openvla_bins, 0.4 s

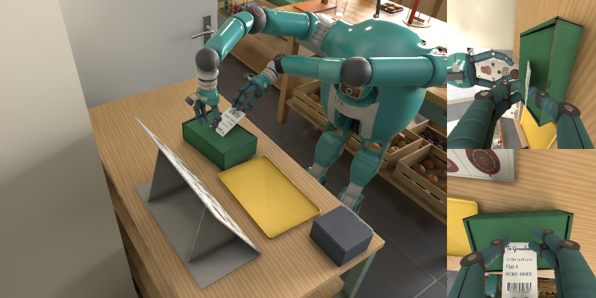R -52 -90 1268, -1 75 66, -67 -50 55, 32, tips 0 -27 149, 12 25 149, -12 19 148. L 53 -150 1324, -69 70 -20, 29 52 81, 8, tips 0 18 145, 12 -7 147, -12 -6 147. Base. Camera 888, 2 -76 -65

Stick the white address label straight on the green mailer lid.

106 96 131 128 128 128 33 128 130 127 128 125 126 128 128 128 128 128 128 128 128 128 0 128 103 115 128 143 118 128 143 118 128 128 128
